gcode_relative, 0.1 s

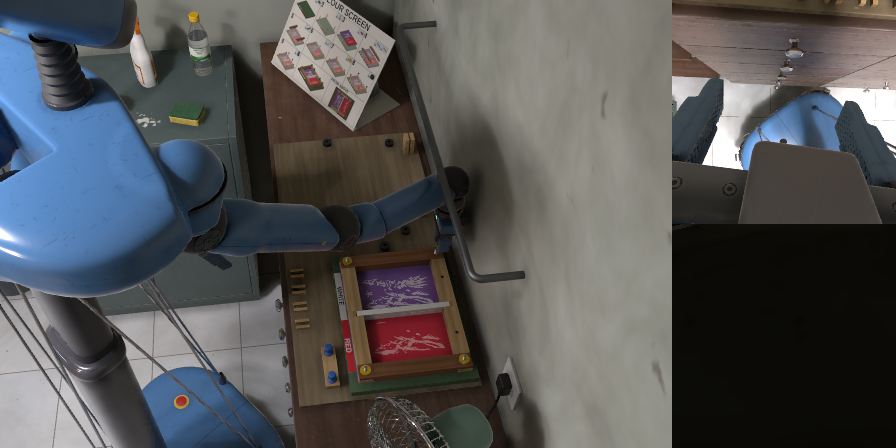R 675 -335 94, 1 0 -100, -61 -79 -1, 23. L 273 13 126, 40 -40 -82, -71 -70 -1, 94. Base. Camera -308 -947 1547, 45 45 -77, 71 -71 0

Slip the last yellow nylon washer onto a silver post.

T1 G91 G1 X-5.5 Y3.1 Z-0.5 A0.0 B0.0 C0.0 S18.1
